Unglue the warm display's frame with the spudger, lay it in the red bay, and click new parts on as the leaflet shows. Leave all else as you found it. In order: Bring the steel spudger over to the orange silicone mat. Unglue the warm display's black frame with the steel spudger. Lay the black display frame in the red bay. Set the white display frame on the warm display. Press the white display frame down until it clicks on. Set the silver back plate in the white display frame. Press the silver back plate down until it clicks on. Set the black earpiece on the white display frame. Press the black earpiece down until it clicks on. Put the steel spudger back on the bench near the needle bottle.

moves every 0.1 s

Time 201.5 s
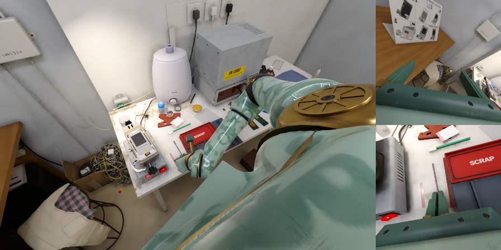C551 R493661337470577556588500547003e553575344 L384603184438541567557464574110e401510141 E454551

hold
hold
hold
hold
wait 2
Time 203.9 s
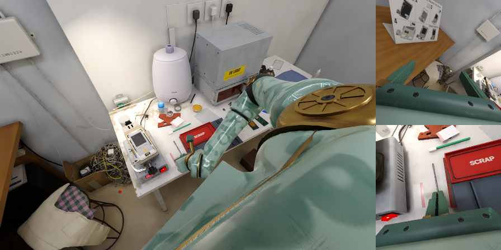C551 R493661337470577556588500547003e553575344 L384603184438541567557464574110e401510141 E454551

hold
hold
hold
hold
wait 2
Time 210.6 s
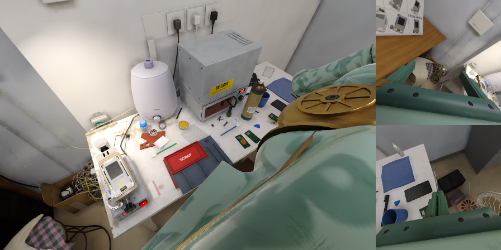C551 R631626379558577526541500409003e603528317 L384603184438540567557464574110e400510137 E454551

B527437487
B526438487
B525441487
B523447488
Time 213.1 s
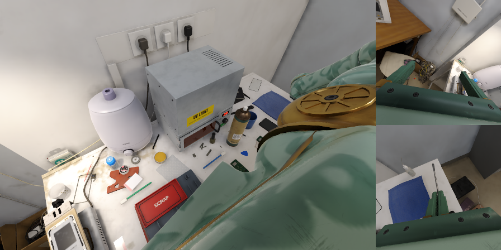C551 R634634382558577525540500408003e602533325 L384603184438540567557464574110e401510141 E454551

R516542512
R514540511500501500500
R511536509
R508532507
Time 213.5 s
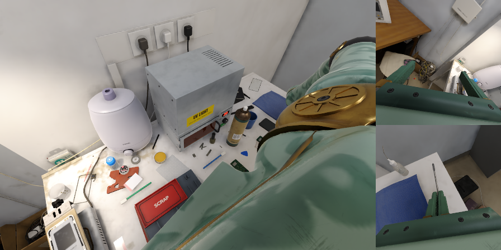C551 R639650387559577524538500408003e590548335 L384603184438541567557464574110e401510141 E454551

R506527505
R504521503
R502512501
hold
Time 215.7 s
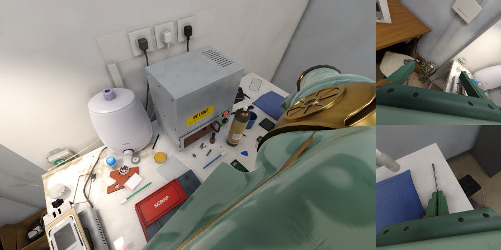C551 R641662388559577525538500408003e583564336 L384603184438541567557465574110e401510141 E454551

hold
hold
R500500500500500500512
hold
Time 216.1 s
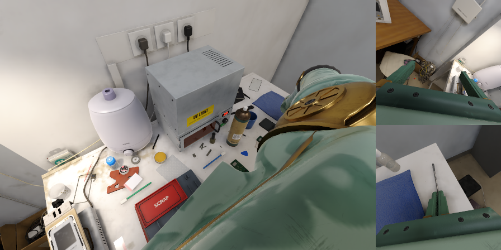C551 R641662388559577525538500408008e583564336 L384603184438541567557464574110e401510141 E454551

hold
hold
R500500500
hold
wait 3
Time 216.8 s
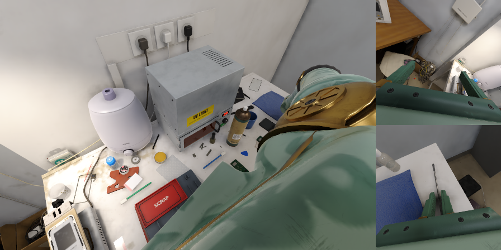C551 R641662388559577525538500408015e583564336 L384603184438540567557464574110e401510141 E454551

hold
hold
hold
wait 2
R500499500
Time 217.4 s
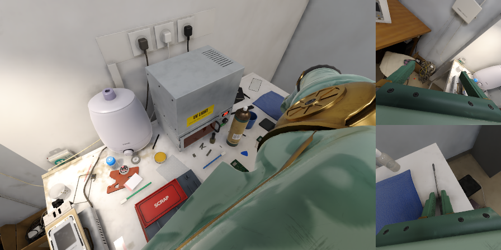C551 R641662388559577525538500408015e583564336 L384603184438540567557464574110e401510141 E454551

R500492500
R500482500499500500516
R498472497
R494465493500500500532
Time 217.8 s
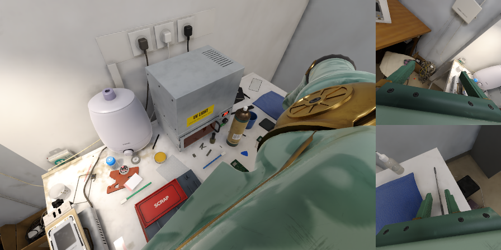C551 R641655388559577524538499408031e587555337 L384603184438541567557465574110e401510141 E454551

R491462490
R489463488500500501511
R491470490
R494479494500500500500
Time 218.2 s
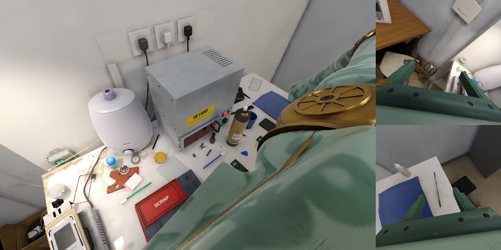C551 R637640383559577524538500408070e598538330 L384603184438540567557464574110e401510141 E454551

R497490497
hold
hold
hold
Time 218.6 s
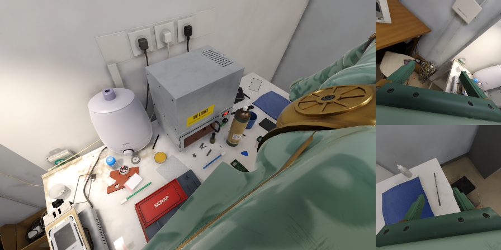C551 R636638383559577524538499408070e599536328 L384603184438540567557464574110e401510141 E454551

hold
hold
hold
hold
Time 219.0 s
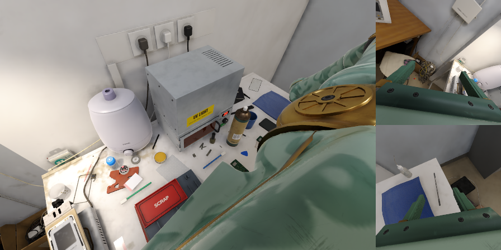C551 R636638383559577524538499408070e599536328 L384603184438541567557464574110e401510141 E454551

hold
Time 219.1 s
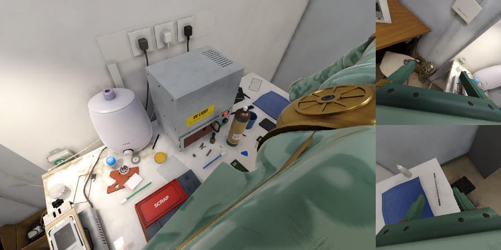C551 R636638383559577524538499408070e599536328 L384603184438541567557464574110e401510141 E454551

hold
hold
hold
hold
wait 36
done
